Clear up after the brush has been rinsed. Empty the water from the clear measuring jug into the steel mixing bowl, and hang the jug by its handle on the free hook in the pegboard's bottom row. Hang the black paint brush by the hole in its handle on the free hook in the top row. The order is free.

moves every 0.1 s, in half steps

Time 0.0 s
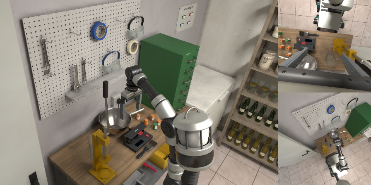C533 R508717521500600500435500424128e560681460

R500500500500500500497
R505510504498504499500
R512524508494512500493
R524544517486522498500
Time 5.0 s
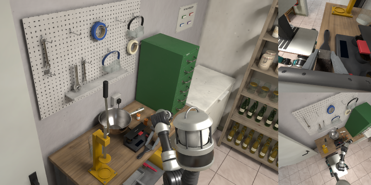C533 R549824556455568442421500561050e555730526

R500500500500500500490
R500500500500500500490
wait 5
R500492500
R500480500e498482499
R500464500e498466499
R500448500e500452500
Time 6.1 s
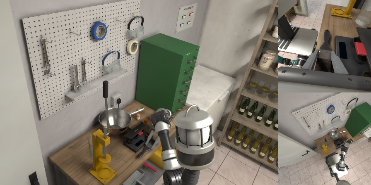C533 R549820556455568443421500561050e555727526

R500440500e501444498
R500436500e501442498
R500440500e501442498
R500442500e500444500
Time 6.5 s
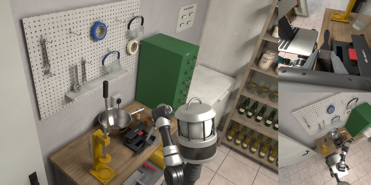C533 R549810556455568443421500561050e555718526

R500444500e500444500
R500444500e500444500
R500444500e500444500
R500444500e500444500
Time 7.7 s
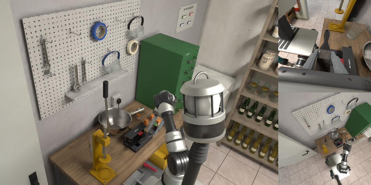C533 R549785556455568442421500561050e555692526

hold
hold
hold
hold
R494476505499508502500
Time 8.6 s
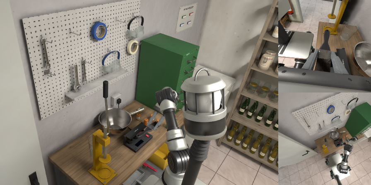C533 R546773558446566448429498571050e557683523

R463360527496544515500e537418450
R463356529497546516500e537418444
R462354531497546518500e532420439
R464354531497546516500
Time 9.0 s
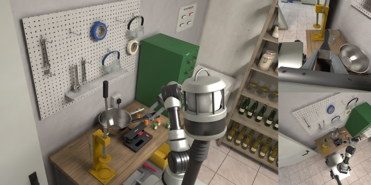C533 R540750563430560463449494586050e562670515

R464354531495546517500
R463354533496546515500
R463354535495546517500
R460354536497546516500
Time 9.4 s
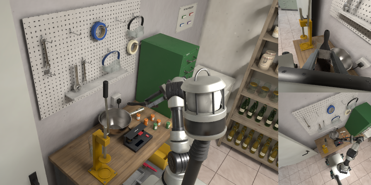C533 R534727568418553481473493596050e565659504

R460356536497546516500
R460356538497544516500
R459356540497544516500
R459358542497544516500
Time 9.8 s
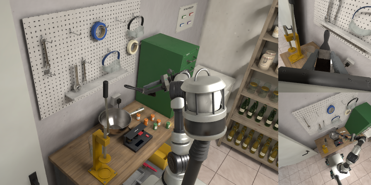C533 R528704574411546502498493600050e567650491

R459358542497546516500
R459360542497546516500
R458360544497546516500
R458362546497544516500
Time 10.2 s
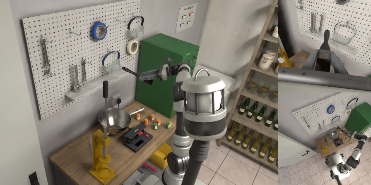C533 R521682581411539523524496597050e568644478

R458360546497544516500
R458360546499544516500
R458360546499544516500
R458362546499544516500
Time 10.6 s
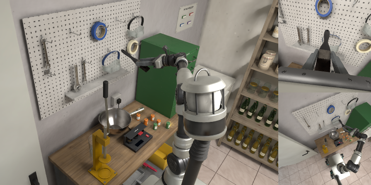C533 R514660588416533544546500589050e570641469

R458362546497544516500
R458366544497544516500
R461374541498542514500
R469394535501534513500
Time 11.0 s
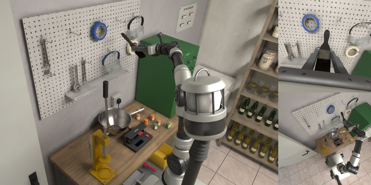C533 R507639595427528562566506575050e569641466

R478420527501526511500
R487450517
hold
hold
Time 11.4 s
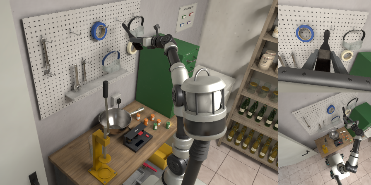C533 R504629599433525570573509567050e566641467

hold
hold
R508490509499500498500
R520478518
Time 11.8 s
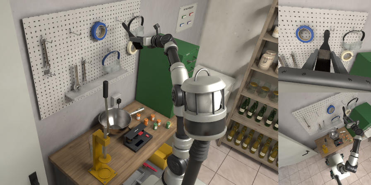C533 R505628599433525570573509567050e566641468

R531464530497500497500e473518550
R536458535497500497500
R526462539
R512474539499500498500
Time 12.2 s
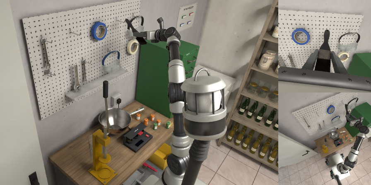C533 R509622604434528569574509567050e562645477

R495486538
R488494534
R487500523
hold
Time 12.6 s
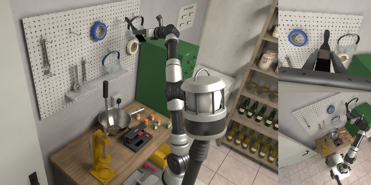C533 R508621610434528569574509567050e560649487

hold
hold
hold
R499504502
R497508503
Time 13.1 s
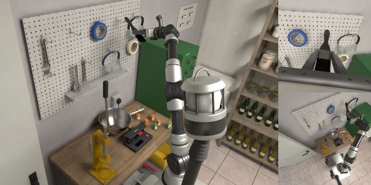C533 R508621610434528569574509567050e560649487

R497510503
R494512505
R494514505
R494514505
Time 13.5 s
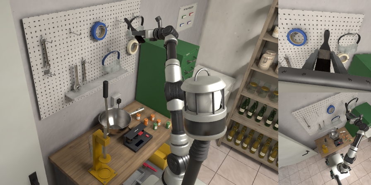C533 R507623611434528569574509567050e560649487

R494514505
R494516505
R495516503502500501500
R495518503503500503500
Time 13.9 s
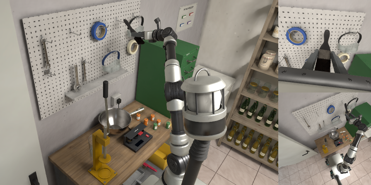C533 R506626612433527569574509567050e559648486

R497518503
R498518501503500503500
hold
R501508498
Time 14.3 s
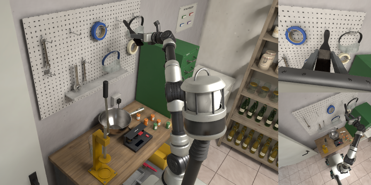C533 R505628612433524570574509567050e559647483

hold
hold
R503502497498500499500
hold
hold
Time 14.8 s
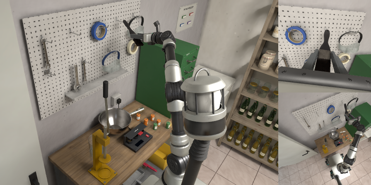C533 R505628612433524570574509567050e559647482

hold
R503510503505496504500
R502518507510494507500
R501524513516492511500
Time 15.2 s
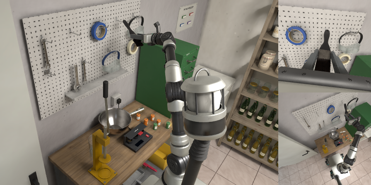C533 R505629613432521570572509568050e560647482

R499528516519492514500
R499528518521492514500
R496528520523492515500
R496528522523490515500
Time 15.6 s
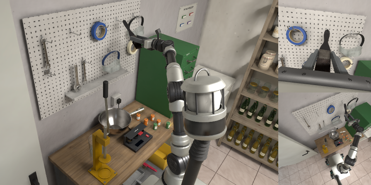C533 R504633616427508568568506573050e562646482

R496528522523492515500
R493528523523490515500
R493526523523492515500
R491526524523492515500
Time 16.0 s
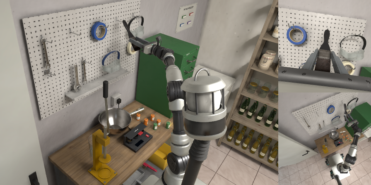C533 R503637620424492564564503577050e562648487

R491524524523492515500
R490524526525492515500
R488522528525492514500
R487522530527494514500
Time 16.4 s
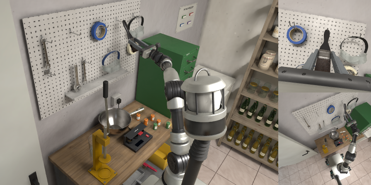C533 R501641624423477559561498579050e561653495

R485520529527494514500
R485520531527494514500
R485518531527494514500
R483516530527494514500
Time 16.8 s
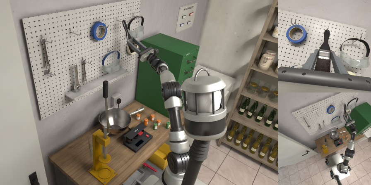C533 R499643629424462552559491580050e559661505

R480516532527494516500
R472514532524494519500
R464514529521496523500
R455514527515500527500
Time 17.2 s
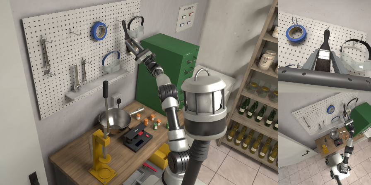C533 R495646634427447543558486580050e557673516

R448514520508502529500
R449512517504502528500e482560534
R457508513502502523500e490550528
R473506509500502515500e498534522
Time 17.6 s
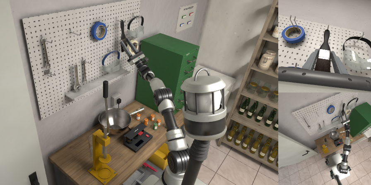C533 R487647637438434542561493579050e553684523

R486504504500500506500
hold
hold
hold
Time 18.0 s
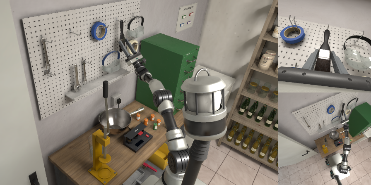C533 R485647638440432542561495579050e553687524

R500502500501500498535
hold
R500502500
R500498500500500500500
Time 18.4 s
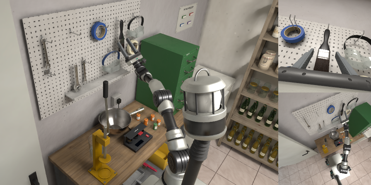C533 R485648638440432542561495579085e553687524

R502500499500500500505
R513508491498500499500
R527520479499498498508e529460486
R547534459498498493500e543436473
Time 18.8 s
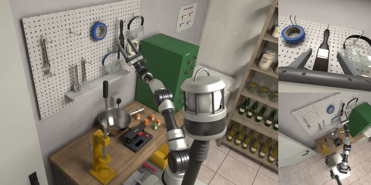C533 R487649637440432542561495579098e554684523

R563548447498496491509e550428464
R575558436498494487500e550426458
R581564430497492482510e548430456
R585566429493492479500
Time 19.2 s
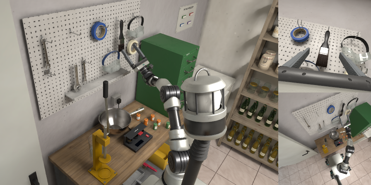C533 R498657628435437542559492580117e562672517

R586566427494490477508
R583564428494490477500
R577562435494490477503
R563552447495492480500
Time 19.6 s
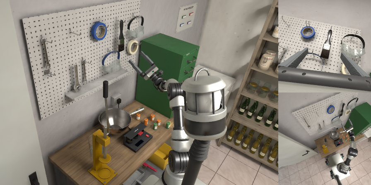C533 R511668617426447541554488583128e569664510

R547538459496494484500
R528522477
R514512487
hold
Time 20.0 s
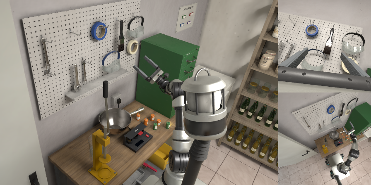C533 R517672612422453540551486585128e572661508

hold
hold
hold
R488510499497498497500
R460538495490492491500
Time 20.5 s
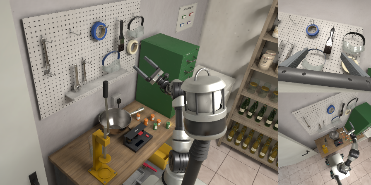C533 R517673611421454540550486585128e572661508

R418582483479486479500
R373634465466478465500
R337686438456470450500e461502497
R314734401452464436500e456504496
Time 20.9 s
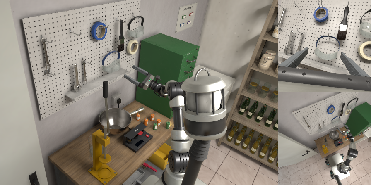C533 R496695605409477535537494593128e568661508

R313770363451460424500e450504494
R330792324456458414500e443504490
R363794298464456407500e438502484
R406784286476454404500e437502482
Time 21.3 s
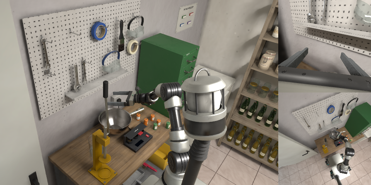C533 R470741578404527513515505599128e559662507

R446758291487454407500e439502480
R480722311499458416500e443502480
R502682342508462427500e450502479
R513638377512466443500e457502482
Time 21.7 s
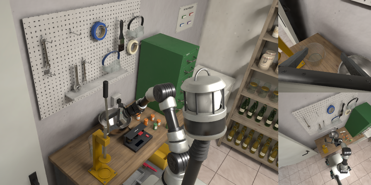C533 R465776548425566493494503600128e550663504

R517600413513472456500e467502484
R514562444508480471500
R509534469
R504514487
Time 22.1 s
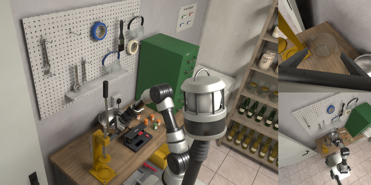C533 R468786539437577489484500599128e546663502

hold
hold
hold
R494520500
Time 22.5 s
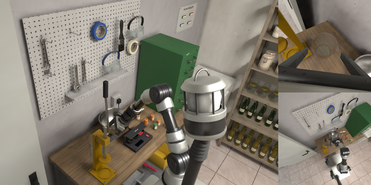C533 R468787539438577489483500599128e546663502

R488540499500498500500
R480562496
R476572495502496501500
R470574496
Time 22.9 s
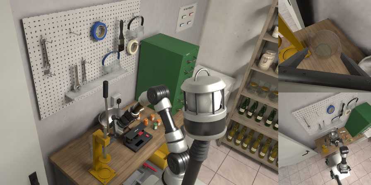C533 R465796538438577488482500598128e543669506

R466570494
R462566493500500500500
R460562493
R459562492
